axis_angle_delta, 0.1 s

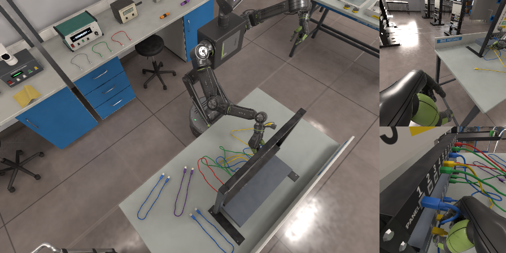R 688 -319 110, 63 1 -78, -4 -100 -5, 11, tips 15 29 124, 15 66 126, 7 43 74, -10 41 66, -21 39 59. L 328 419 288, -12 -64 -76, -99 17 2, 14, tips 15 -26 124, 15 -67 126, 7 -44 74, -10 -40 66, -21 -39 60. Base. Camera 810 -914 1322, -40 29 -87, 67 74 -6

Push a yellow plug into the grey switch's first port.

right position: -2.2 -0.2 1.9; rotation: -0.53 0.00 0.85 0.8; gripper: 1.7; thumb: 0.0 -0.2 0.0; index: -0.1 0.6 0.0; middle: 0.0 0.0 0.0; ring: 0.0 0.0 0.0; little: 0.0 0.0 0.0
left position: 0.0 0.0 0.0; gripper: 1.4; thumb: 0.0 0.0 0.0; index: 0.0 0.0 0.0; middle: 0.0 0.0 0.0; ring: 0.0 0.0 0.0; little: 0.0 0.0 0.0
base: 0.0 0.0 0.0
